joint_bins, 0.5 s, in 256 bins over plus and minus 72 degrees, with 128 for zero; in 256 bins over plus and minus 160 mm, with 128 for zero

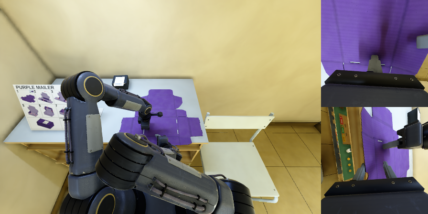R joints -77 78 -38 137 3 -50 -34, 370 21 39, 67 31 -67, 71 0 71, 51. L joints -8 55 6 99 -42 39 -42, 469 89 15, 1 0 -100, -100 0 -1, 0. Torso joints 573. Base. Head 0 50. Camera 48 1 742, 64 0 -77, 0 -100 0

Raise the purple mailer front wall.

128 128 128 128 128 129 128 0 128 128 128 128 128 128 128 0 128 128 128 128 128 128
